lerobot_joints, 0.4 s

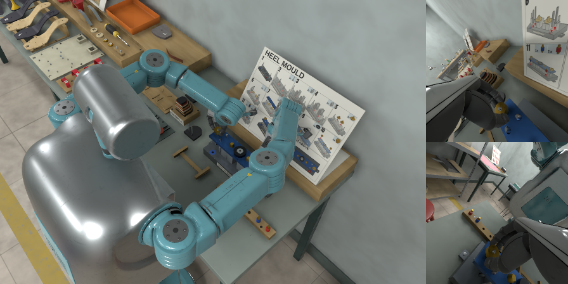R joints 94 3 -102 38 116 -112 -149, 509 -122 120, -1 0 -100, -100 -10 1, 25, tips 15 24 125, 24 63 126, 6 64 126. L joints 100 9 -107 83 77 -107 153, 511 115 119, 0 0 -100, -16 -99 0, 23, tips 16 -27 125, 24 -65 126, 6 -65 125. Torso joints 290. Base. Camera -103 -566 1176, 41 48 -78, 75 -66 -1
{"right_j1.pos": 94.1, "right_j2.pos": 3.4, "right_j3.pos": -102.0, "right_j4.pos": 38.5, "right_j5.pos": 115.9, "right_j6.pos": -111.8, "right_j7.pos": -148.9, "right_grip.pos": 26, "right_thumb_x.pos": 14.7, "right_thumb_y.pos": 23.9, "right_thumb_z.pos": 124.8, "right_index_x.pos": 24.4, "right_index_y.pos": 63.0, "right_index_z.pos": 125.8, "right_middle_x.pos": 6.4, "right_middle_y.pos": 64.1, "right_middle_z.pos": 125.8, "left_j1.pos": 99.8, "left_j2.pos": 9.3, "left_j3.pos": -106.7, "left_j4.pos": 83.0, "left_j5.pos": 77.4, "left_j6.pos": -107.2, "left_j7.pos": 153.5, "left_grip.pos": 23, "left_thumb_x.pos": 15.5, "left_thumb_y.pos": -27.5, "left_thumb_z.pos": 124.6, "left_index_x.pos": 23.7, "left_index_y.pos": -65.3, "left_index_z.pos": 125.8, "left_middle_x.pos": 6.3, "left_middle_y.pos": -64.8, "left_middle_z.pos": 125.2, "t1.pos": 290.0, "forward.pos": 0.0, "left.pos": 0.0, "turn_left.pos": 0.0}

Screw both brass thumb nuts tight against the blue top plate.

{"right_j1.pos": 93.1, "right_j2.pos": 19.0, "right_j3.pos": -97.1, "right_j4.pos": 54.7, "right_j5.pos": 126.9, "right_j6.pos": -91.6, "right_j7.pos": -108.5, "right_grip.pos": 7, "right_thumb_x.pos": 15.9, "right_thumb_y.pos": 40.6, "right_thumb_z.pos": 120.4, "right_index_x.pos": 22.3, "right_index_y.pos": 56.7, "right_index_z.pos": 123.7, "right_middle_x.pos": 5.7, "right_middle_y.pos": 55.1, "right_middle_z.pos": 121.7, "left_j1.pos": 105.3, "left_j2.pos": 20.1, "left_j3.pos": -112.9, "left_j4.pos": 105.4, "left_j5.pos": 60.2, "left_j6.pos": -89.6, "left_j7.pos": 127.0, "left_grip.pos": 7, "left_thumb_x.pos": 16.3, "left_thumb_y.pos": -43.7, "left_thumb_z.pos": 120.3, "left_index_x.pos": 22.9, "left_index_y.pos": -56.4, "left_index_z.pos": 122.7, "left_middle_x.pos": 6.3, "left_middle_y.pos": -58.2, "left_middle_z.pos": 122.3, "t1.pos": 290.0, "forward.pos": 0.0, "left.pos": 0.0, "turn_left.pos": 0.0}
